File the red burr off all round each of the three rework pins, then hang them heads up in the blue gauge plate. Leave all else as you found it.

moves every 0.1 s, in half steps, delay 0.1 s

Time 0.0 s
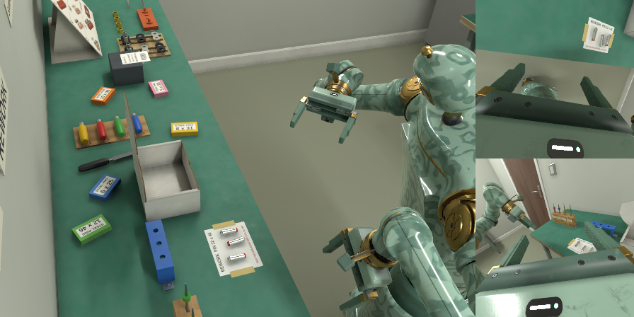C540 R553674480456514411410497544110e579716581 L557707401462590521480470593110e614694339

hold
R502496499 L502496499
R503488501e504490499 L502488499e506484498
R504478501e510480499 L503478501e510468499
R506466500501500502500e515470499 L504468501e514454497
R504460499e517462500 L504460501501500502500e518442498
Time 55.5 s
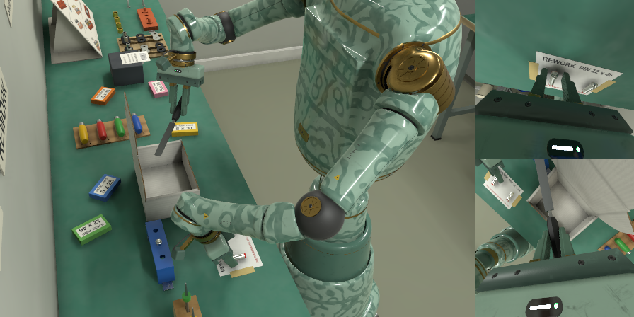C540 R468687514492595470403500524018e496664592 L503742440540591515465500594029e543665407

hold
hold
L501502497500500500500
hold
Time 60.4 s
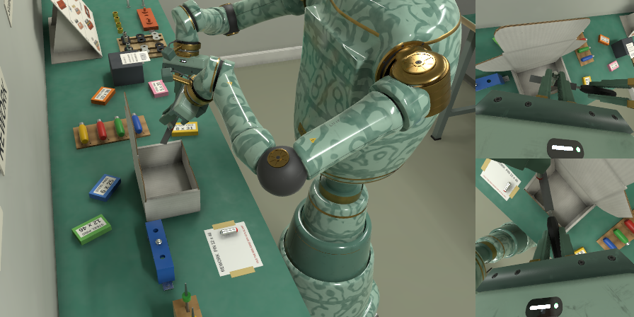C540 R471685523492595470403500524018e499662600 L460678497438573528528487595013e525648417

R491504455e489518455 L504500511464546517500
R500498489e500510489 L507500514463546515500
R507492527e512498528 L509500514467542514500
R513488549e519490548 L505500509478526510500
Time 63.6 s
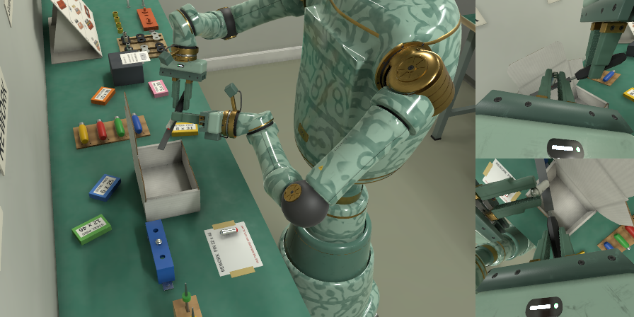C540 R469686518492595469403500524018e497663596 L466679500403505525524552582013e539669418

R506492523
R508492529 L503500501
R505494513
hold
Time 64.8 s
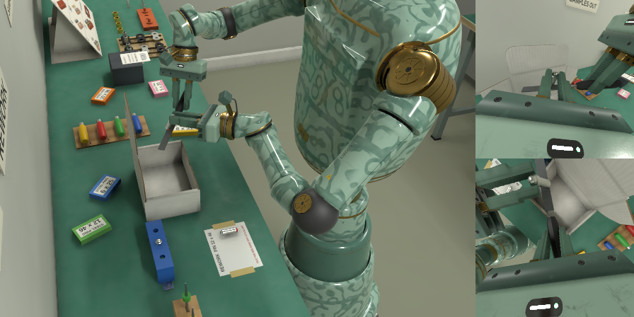C540 R469686518493595470403500524018e497663595 L464679497403505525525508596013e545675417

R508492529 L499502492557496487500
R513488550e520498546 L499504492554496485500
R511488545 L500504489554496485500
R503496508 L499508485556496485500
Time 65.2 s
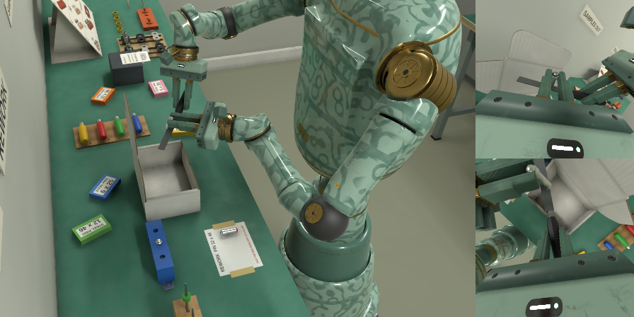C540 R470686521492595470403500524018e498663598 L464679495403505525522466591013e551680418

R494502470 L499508485556496485500
R489506451 L500508487556496485500
R491504455 L500508489550498487500
R499498490 L502506495533498491500
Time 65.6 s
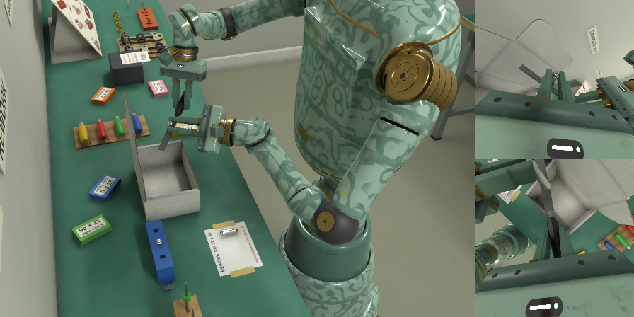C540 R469686518493595470403500524018e497663595 L463680492403505524514431571013e557685420

R507492527 L502502499511500496500
R511488549
R513488549 L502498499500500500500
R508492529 L506486492506500498500
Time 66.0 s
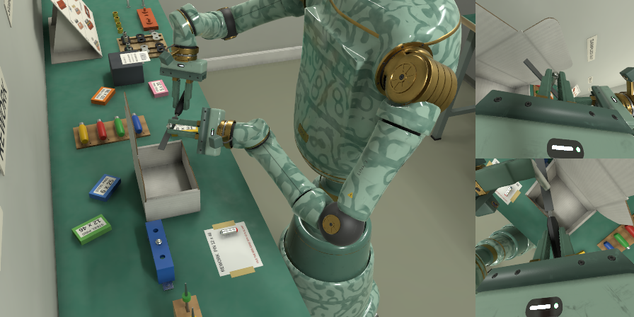C540 R470686521492595470403499524018e498662598 L464681492403505525511421560013e560687421

R503496508 L514474485516498497500
R498502488 L531480479532498493500
R495504474 L548496475545496489500e557516487
R495504468 L558506471550496487500e573518490
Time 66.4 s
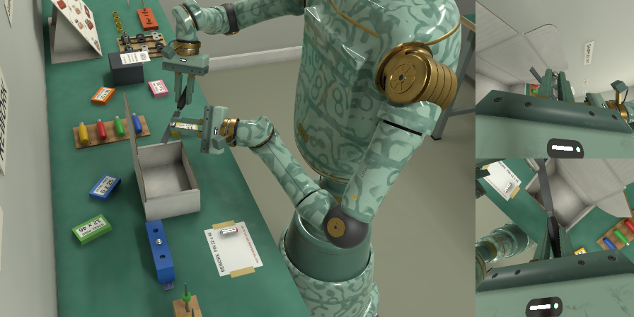C540 R471685523492595469403500524018e499662601 L467678489403506525508414550013e563688419

R494504466 L558508473553496488500e579520496
R493506467 L550510478545498491500
R493506468 L539510484535498492500
R495502480 L523504492520498495500
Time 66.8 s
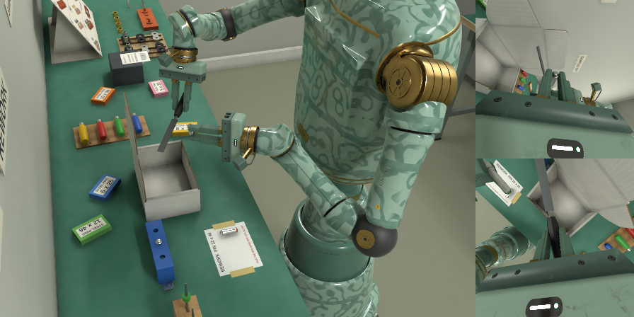C540 R469686516492595469403500524018e497663594 L478680484403506525498401516013e578691417

hold
hold
hold
L500500500
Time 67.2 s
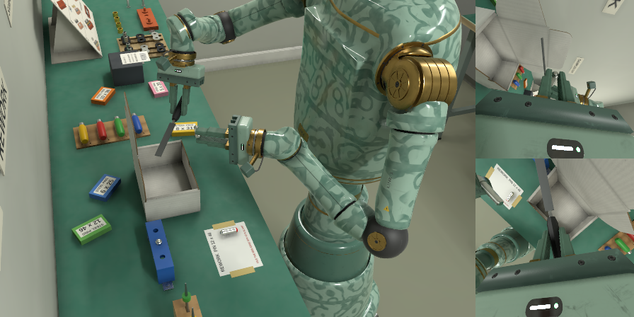C540 R468687514492595469403500524018e496664592 L481680483403506525496400507013e583692418

hold
L497508492489498500500
L488522479472496499500
L481538462453494497500
L474552450435494495500
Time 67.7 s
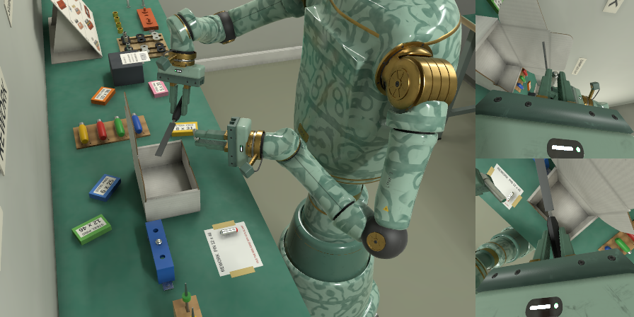C540 R468687514492595469403500524018e496664592 L480682481403508523496401516013e582691416

L471560442423496491500
L468562439418498488500
L470562438419500486500
L470562438420502483500
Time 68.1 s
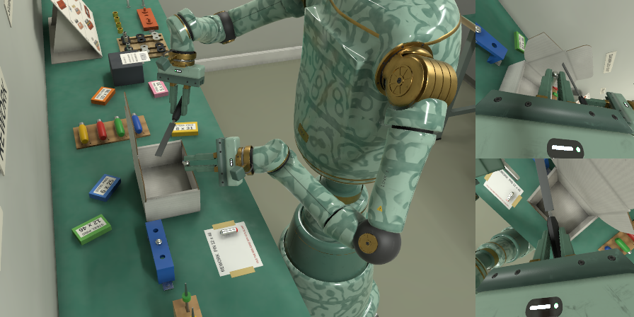C540 R468687514492595469403500524018e496664592 L474694469403522511490423564013e574686409

L469562441419506481500
L466562444423508478500e448466484
L461562450431508479500e447470493
L458558459448508484500
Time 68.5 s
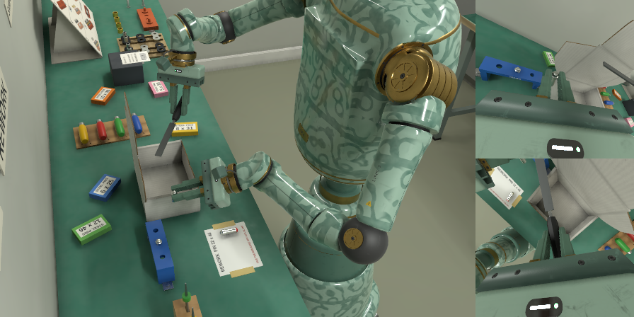C540 R468687514492595469403500524018e496664592 L467708457407537497486473595013e565679404

L461548473469506490500
L467536484487502494500
R502498499 L478520493
L490508497
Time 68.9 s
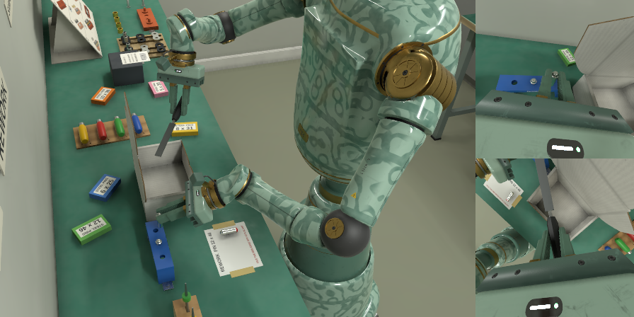C540 R468687514492595469403500524018e496664592 L458718450410542490489500599013e557676406

hold
hold
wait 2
L502500499
L499504503
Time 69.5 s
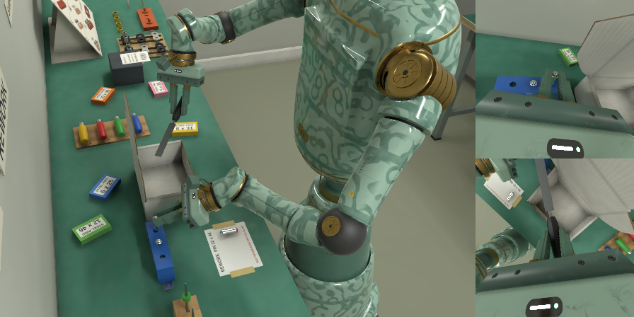C540 R468687514492595469403500524018e496664592 L457719449410543490489499599013e556676407

L497508503
L495508504
L496508501
L497508499
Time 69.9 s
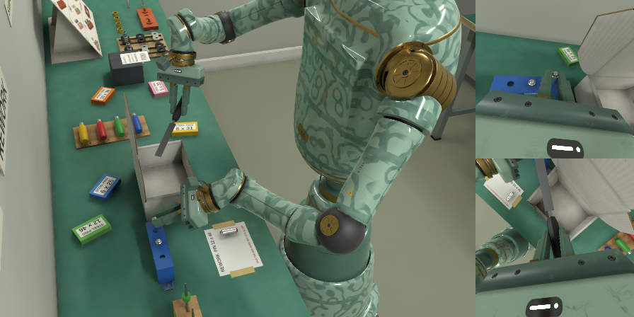C540 R468687514492595469403500524018e496664592 L456721450410543490489499599013e556677408

L500510500
L500512500
L500510500
L501508502
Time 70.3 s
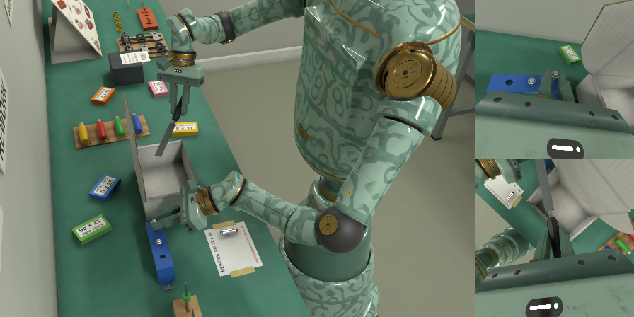C540 R468687514492595469403500524018e496664592 L456723450410543490489499599013e555677409

L501508502
L500510500
L500510500
L501510502501502502500
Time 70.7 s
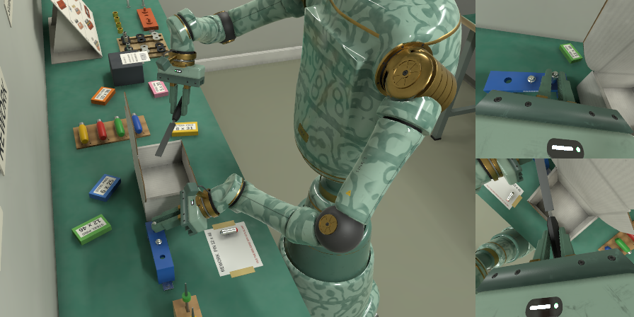C540 R468687514492595469403500524018e496664592 L456725450410543490489499599013e555678410

L501508502501502502510
L500506500500500500500
hold
hold
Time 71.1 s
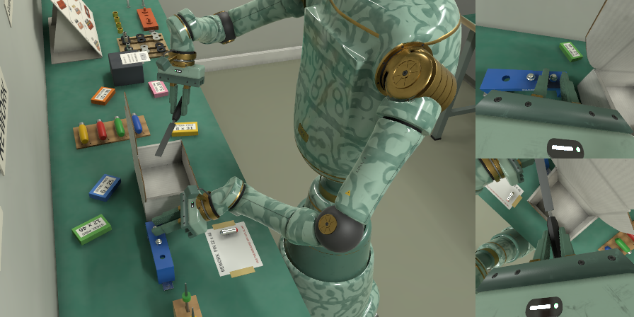C540 R468687514492595469403500524018e496664592 L456727450410543491489499599023e555678410

hold
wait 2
L509488501
L520476502499500498500
L530470502504498486500
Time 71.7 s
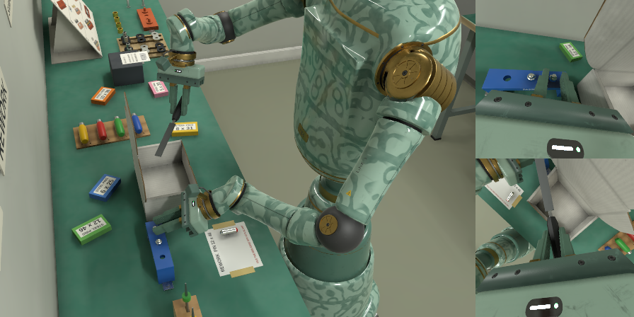C540 R468687514492595469403500524018e496664592 L457726450410543491489499599023e556678410

L540470505507496470500
L552476509509496452500
L564486514512494437500
L572492517514494430500e469470490
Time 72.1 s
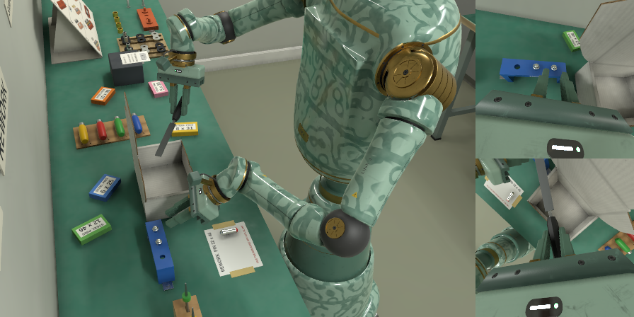C540 R468687514492595469403500524018e496664592 L466720451424564491486497599023e557675404

L576498522515494429503e463470498
L577502522515494427500
L580506523515494427500
L580516523515494427500
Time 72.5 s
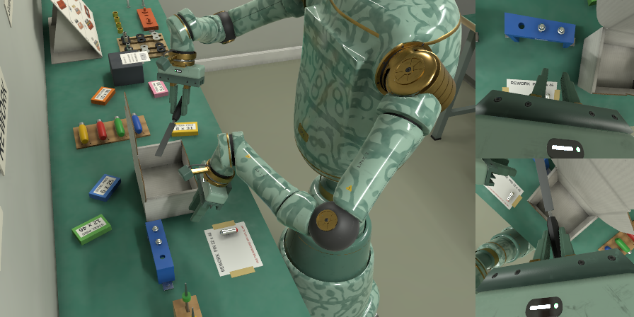C540 R468687514492595469403500524018e496664592 L482720456464593497479495598026e550669404

L575526521513492428500
L562538519513492428500
L548546515514494430503
L530546508513494440500
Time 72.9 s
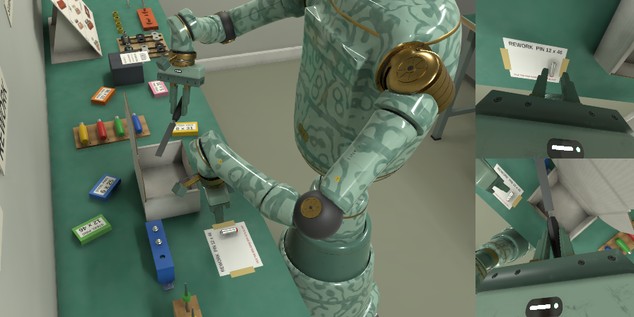C540 R468687514492595469403500524018e496664592 L496727460515599507473498596026e543666408

L518542504510496456500
L510536503505498477500
L504528501
L502516499
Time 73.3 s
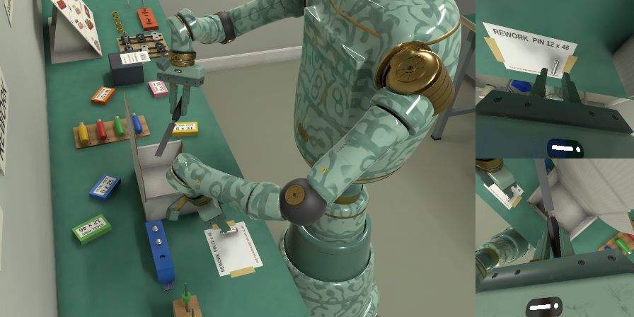C540 R468687514492595469403500524018e496664592 L499735461540591513470499595029e537668418

L502506499500500500500
hold
hold
L498506501498498501500
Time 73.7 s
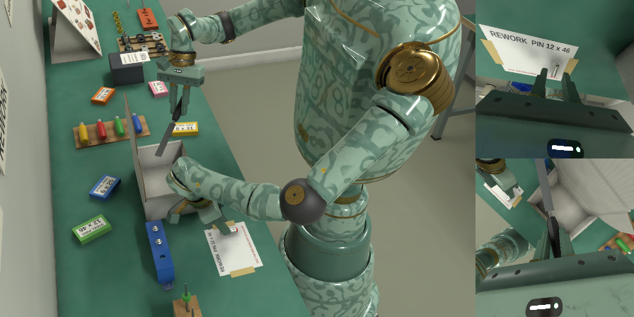C540 R468687514492595469403500524018e496664592 L499737461540591513470499595029e538669419

L496516499498496501500
L496522499
L496520499500496500500
L498516501
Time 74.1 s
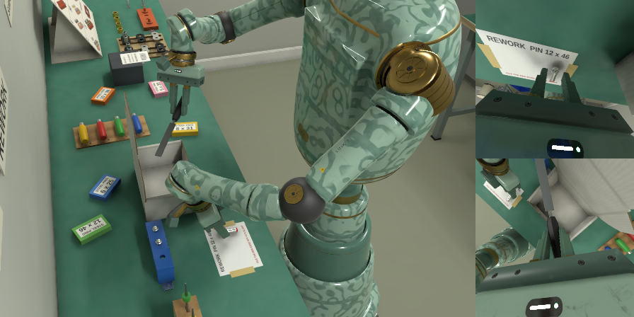C540 R468687514492595469403500524018e496664592 L498740460540591513468500595029e538670420

L500512500
L502508499499498503500
hold
L500502500500500500471
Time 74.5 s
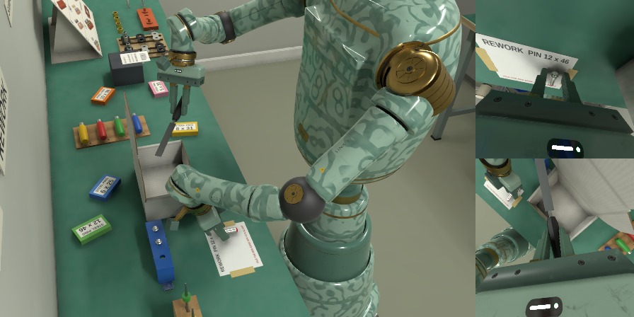C540 R468687514492595469403500524018e496664592 L498742460539591514466500594029e538671422

hold
hold
hold
hold
hold
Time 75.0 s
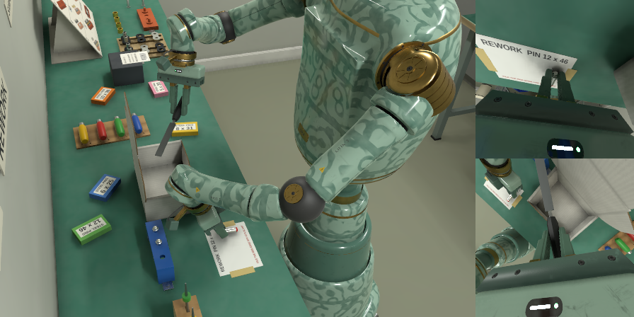C540 R468687514492595469403500524018e496664592 L498742461540591514467500594013e538671422

L500472500500498506500
L495442504501496516500
R502498499498500501500 L485414512506492530500
R502498499 L478398521508488542500
L467390533511486549500
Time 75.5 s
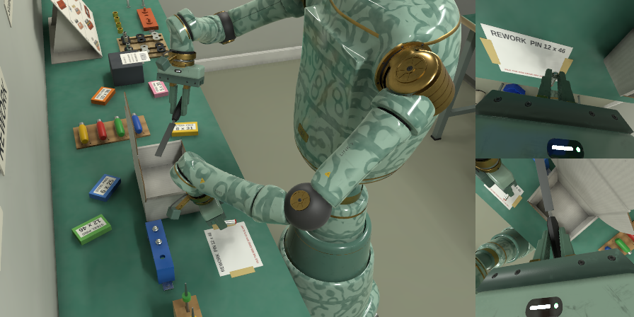C540 R468687514492595469403500524018e496664592 L496732462528595516464494593013e540668414

R500498500 L458390542511486551500
R500498500498500501500 L450392551510486554500e504492488
L447390554511486556500e496498501
L448390556510486554500
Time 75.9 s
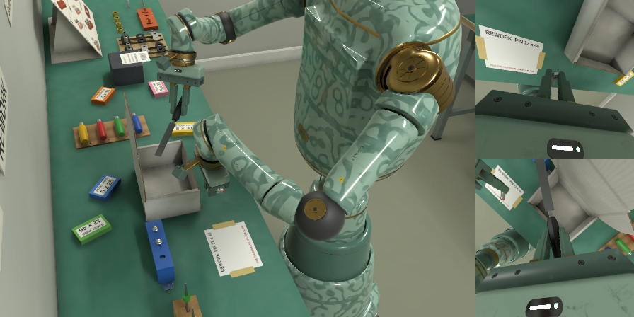C540 R468686514492594468403500524018e496664592 L488709470490597524461474588013e543664406

R500498500 L446390557510486554500
L441392556510488554500
L441400556510490547500
L434426555506492530500
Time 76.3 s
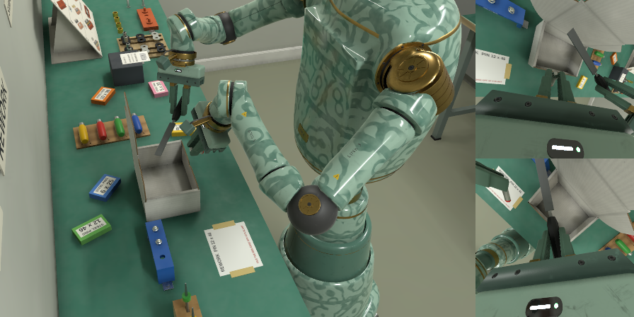C540 R468686514492594468403500524018e496664592 L477686482452583528467454582013e540663409

L429458550e453488561
L437492537
L450510522
L474512509
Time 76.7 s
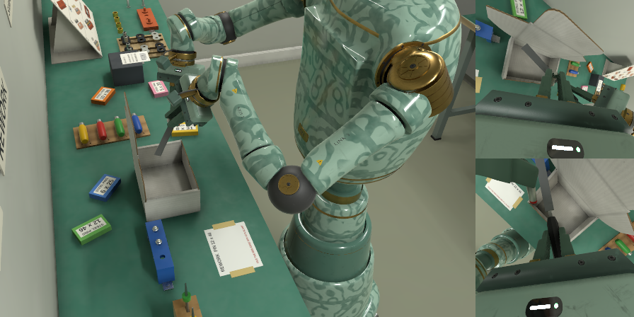C540 R468686514492594468403500524018e496664592 L463676492441576528470448580013e531661420

hold
hold
hold
hold
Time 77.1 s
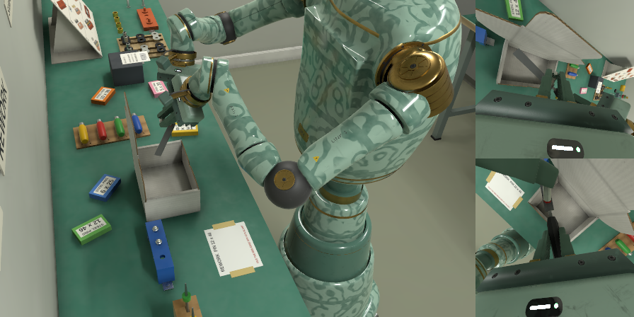C540 R468686514492594468403500524018e496664592 L459678493441576528470448580013e530661422

hold
R507496521498500501500e510504518 L504506499502498499500
R512492540e518500538 L506512498504496499500
R514490552e519492548 L504510501
R511490545e514488542
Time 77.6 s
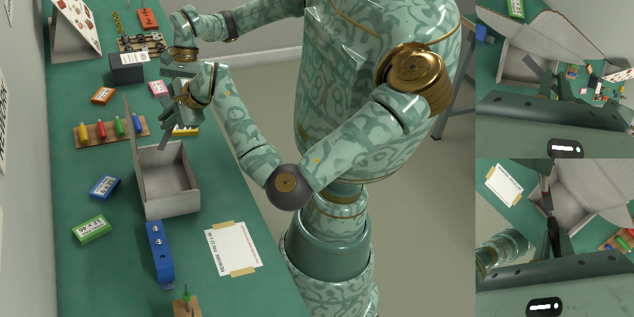C540 R470686519491594467403500524018e498665596 L460679493441576528469446578013e531662422

R503496509e503498509
R493500475e491506475
R494502470
L502502499502500499500
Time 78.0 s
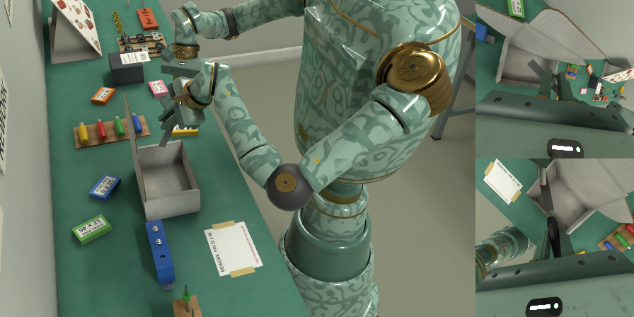C540 R470685520492594468403500524018e499664599 L460679493441576528469446578013e531663422

R502498499
hold
R500496494 L501498502496504501500
R496500476 L499496504485520512500
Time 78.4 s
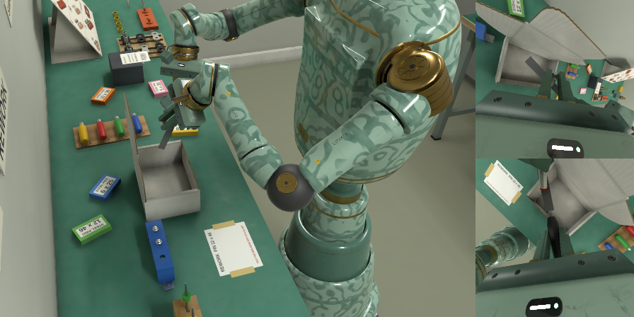C540 R470686519492594468403500524018e499664597 L460680493441575528469446578013e531663422

R493502467 L499494509471538521500
R499498492 L500494511464546523500
R507492527 L502494512462546519500
R513488549 L505496513462544518500
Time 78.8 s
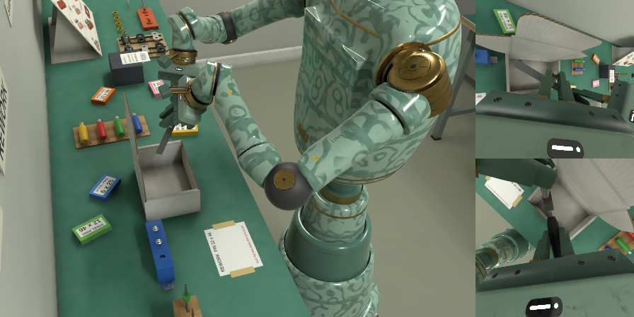C540 R469686516492594468403500524018e497665594 L459678494438573529498462592013e530660420

R512488547 L505498513464544517500
R503496509 L504500511464544517500
R494502470 L503500508464544517500
R489506449 L503500509464546517500
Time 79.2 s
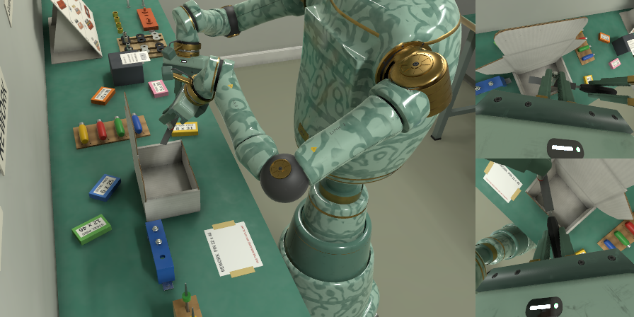C540 R470685522492594468403500524018e500663601 L460678497438573528531490594013e527655420

R491506455 L506500511463546515500e492484501
R499498492498500501500 L507500514464544517500
R508492529 L507500514465540516500
R513488549e520496546 L506500511478526510500
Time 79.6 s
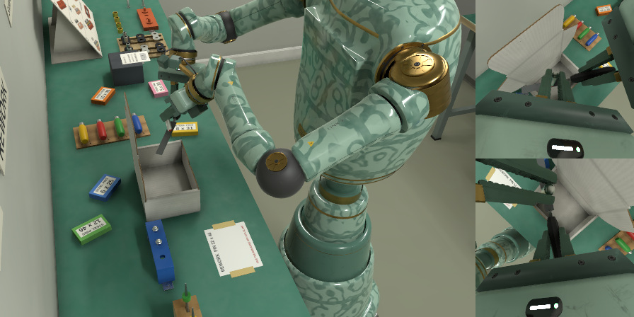C540 R469686516492594468403500524018e497664594 L461678499438573529559519578013e526651420

R511490545 L503500503492510503500
R503496509
R495502474 L501500497501500502500
R494502470 L502496499502498512500
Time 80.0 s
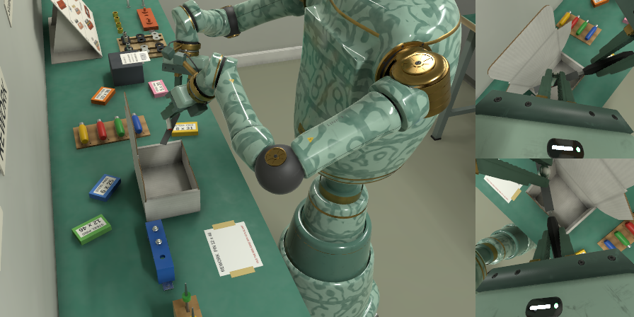C540 R470685522492594467403500524018e500663601 L461678500438573529564526572013e525649420

L506490498505496526500
L508488497509494544500
L511488496512492557500
L512490498513492568500
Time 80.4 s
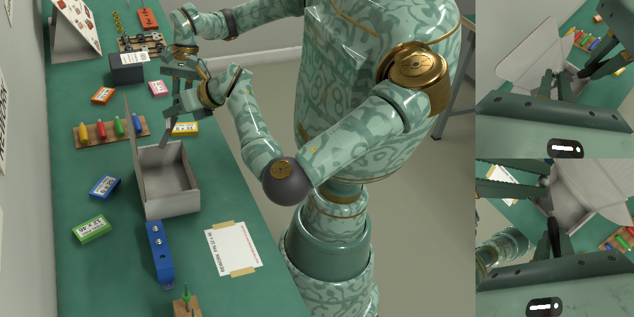C540 R470685519492594467403500524018e498664597 L462677500423556529555537575013e528654417

L515494499514490569500
L515502501511490562500
R499500498 L515508505509492550500
R495504480 L510510505504496530500
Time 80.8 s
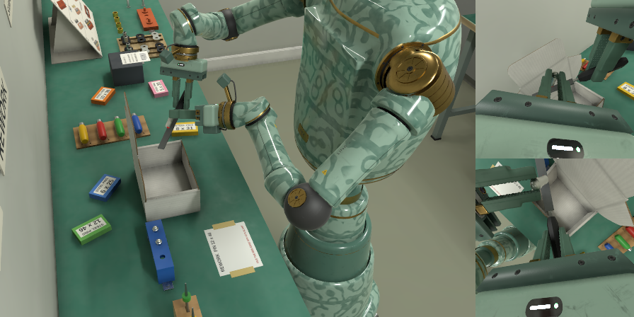C540 R470685519492594467403500524018e499664597 L465677499405515526530550581013e540670417

R493506467 L505510502
R499500490 L500506500
R509494526
R513490550 L501500502
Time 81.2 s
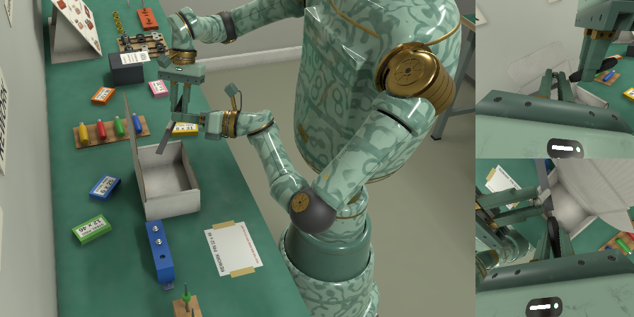C540 R469686516492594467403500524018e497664594 L466679499403506525524552582013e543675418

R512490547
R503496509
R495502474
R494502470e492512471
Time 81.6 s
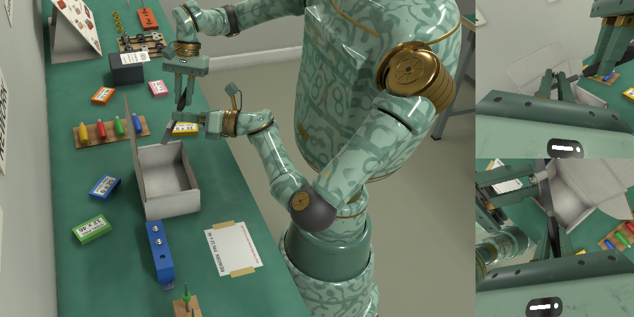C540 R470685522492594467403500524018e500663601 L466679500403506525524552582013e543674418

hold
R500498500
hold
R501498496 L502500499504500501500
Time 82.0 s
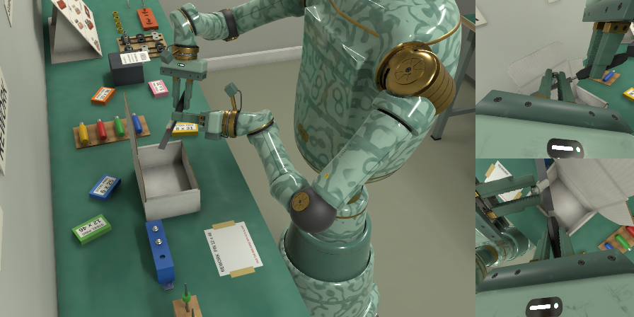C540 R470686519492594467403500524018e499664597 L466679500403506525524552582013e543674418

R497502478 L498498494524500496500
R493504467 L497496491543498489500
R499498490 L496496489554498485500
R507492527 L496498489556496485500
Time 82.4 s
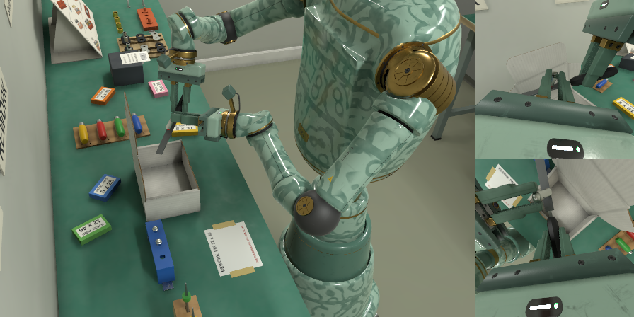C540 R469686515492594468403500524018e497665594 L465678498403505525525533591013e545676418

R513488550 L496500489554496485500
R512488547 L497500491554496485500
R503494509 L496502489556496485500
R494502470 L498504488556496485500
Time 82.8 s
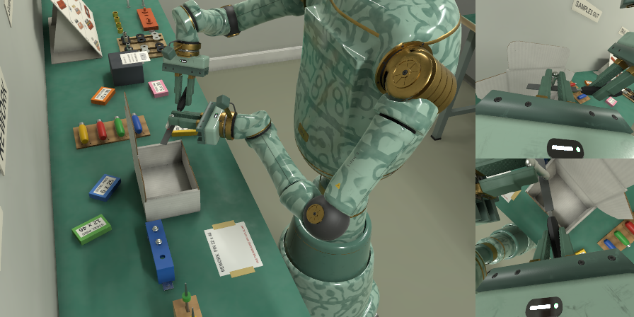C540 R471685523492594468403500524018e500663601 L464678496403505525525491597013e551681419

R489506449 L500504487555498487500
R490506453 L500504489555498487500
R499498490e502510489 L500506489556498485500
R508492529 L500506489556496485500
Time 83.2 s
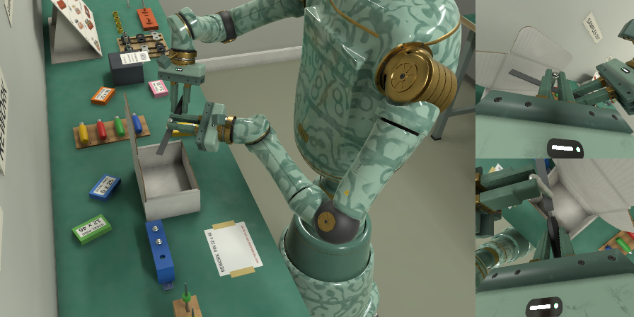C540 R469687514492594468403500524018e497664594 L464679494403505525520452585013e557686421

R511488551 L500508489554496485500
R511490545 L501510491550496487500
R503496509 L501508491533498491500
R494502470
